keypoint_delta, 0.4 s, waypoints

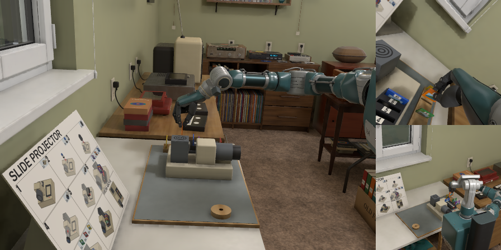R -1 423 1335, -16 99 4, -99 -16 0, 0, tips 14 41 124, 24 53 126, 6 54 125, -10 41 57, -21 40 52. Camera 555, 1 31 95, 100 -4 0

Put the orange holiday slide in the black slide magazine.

R547472421502497527502498526t503519493i497490496m500492496r500501499l500501499
